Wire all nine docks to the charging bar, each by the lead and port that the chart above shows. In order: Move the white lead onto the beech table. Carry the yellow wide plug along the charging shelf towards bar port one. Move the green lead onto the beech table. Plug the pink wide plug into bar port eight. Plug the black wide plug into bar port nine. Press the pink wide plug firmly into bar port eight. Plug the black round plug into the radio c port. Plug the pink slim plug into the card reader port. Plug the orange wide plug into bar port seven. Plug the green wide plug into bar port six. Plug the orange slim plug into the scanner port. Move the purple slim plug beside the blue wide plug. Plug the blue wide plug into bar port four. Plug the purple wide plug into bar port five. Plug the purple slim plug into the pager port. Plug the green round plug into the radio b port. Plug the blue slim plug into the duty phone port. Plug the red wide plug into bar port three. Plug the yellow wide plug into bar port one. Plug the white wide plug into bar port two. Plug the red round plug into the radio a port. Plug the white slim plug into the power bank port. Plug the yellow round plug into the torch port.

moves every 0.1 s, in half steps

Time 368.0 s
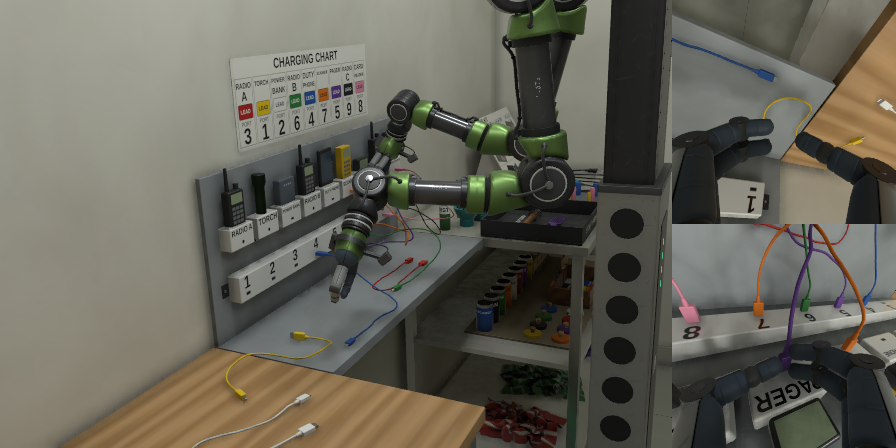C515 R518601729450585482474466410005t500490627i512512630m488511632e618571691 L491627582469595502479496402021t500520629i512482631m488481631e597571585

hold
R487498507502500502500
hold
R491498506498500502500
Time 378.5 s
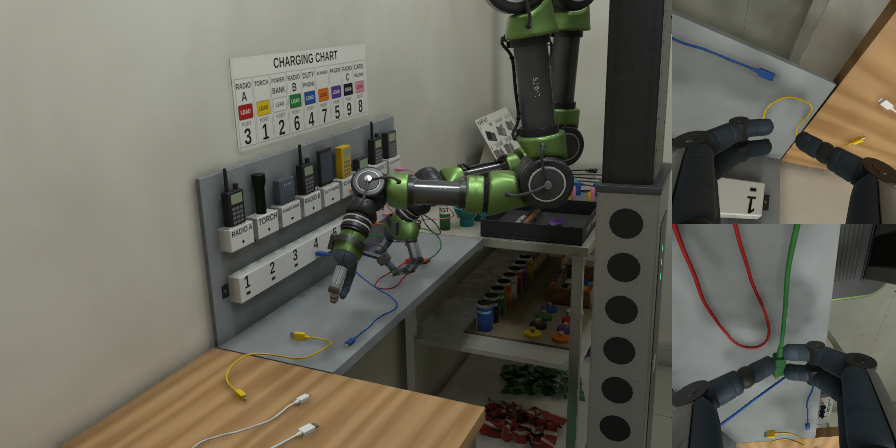C515 R529645662489598481586500448006t500484628i512507630m488506631e633573683 L490627583469595502479496402021t500520629i512482631m488481631e597571585

R487376486498512498500t500507497i500494497m500492496
R480372484494522499500t500508496i500493496m500491495
R472374483491538498500t500509495i500492495m500491494
R464378483487554499500m500491494
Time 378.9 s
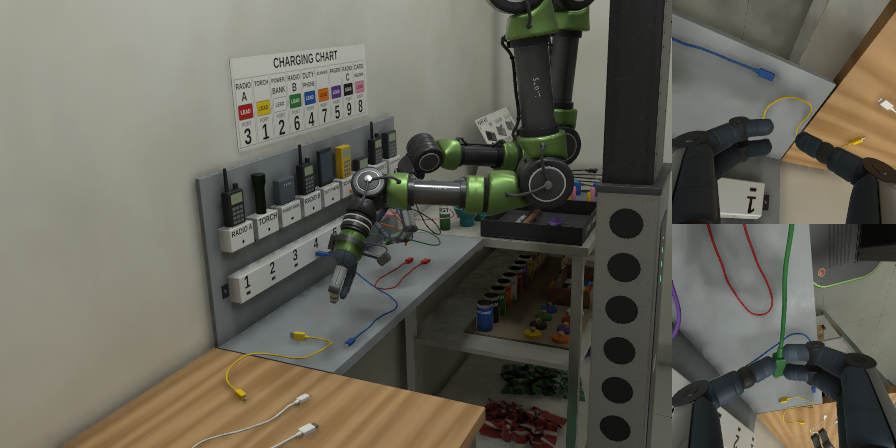C515 R526624659487597480579498439005t500484628i512507630m488506631e630572683 L491627583469595502479496402021t500520629i512482631m488481631e597571585

R456388483485572497500
R450400484483586497500
R445420489481594496500
R441438494481596498500
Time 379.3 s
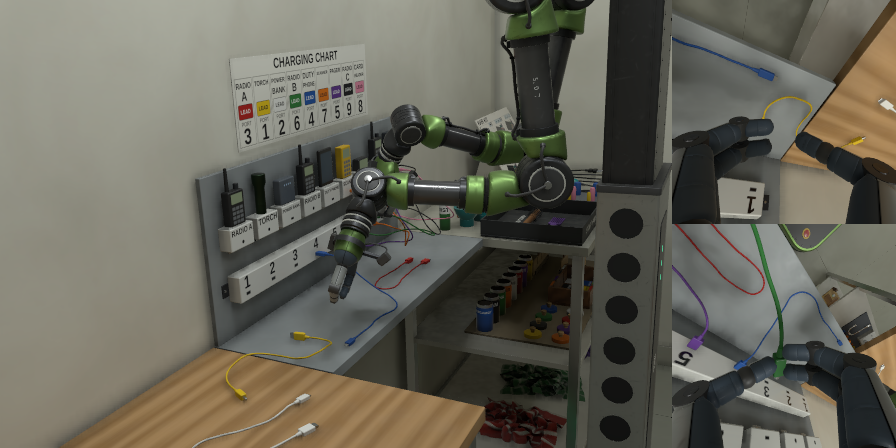C515 R516605657477595478537488408005t500484627i512507630m488506631e617571678 L490627582469595502479496402021t500520629i512482631m488481631e597571585

R438456499481596498500
R433468502481594498500
R420484511483584497500
R412498517485570497500
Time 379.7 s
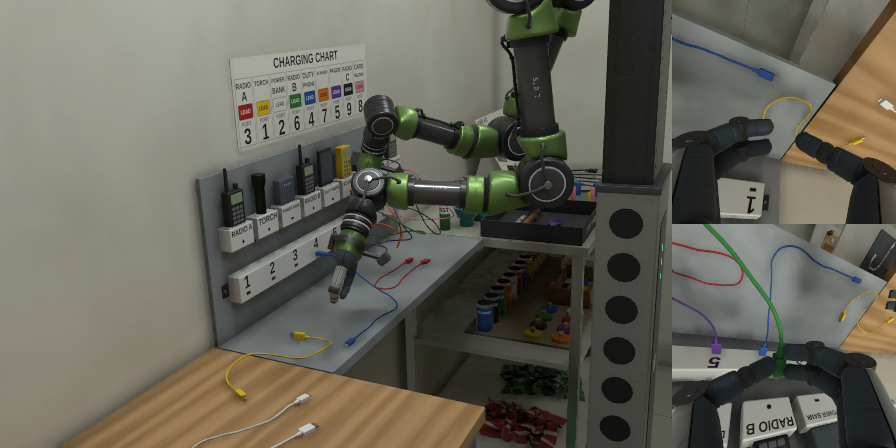C515 R505600657468593482490478403005t500484627i512507630m488506631e602566674 L490627582469595502479496402021t500520629i512482631m488481631e597571585

R412512520489546498500
R422520518t500508496i500493496m500492495
R444520514t500509495i500492495m500491494
R461514510
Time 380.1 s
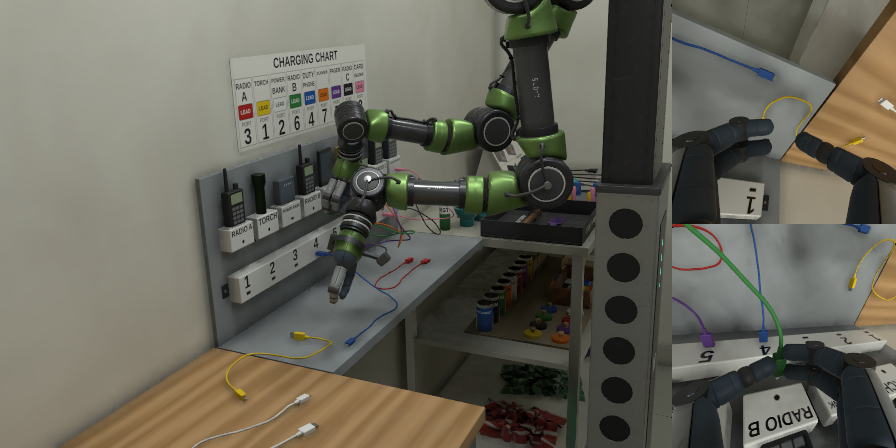C515 R490603660466593485470474408005t500484627i512507630m488506631e588559672 L490628582469595502479496402021t500520629i512482631m488481631e597571585

R481506506
Rt500506498i500495497m500493496
hold
hold
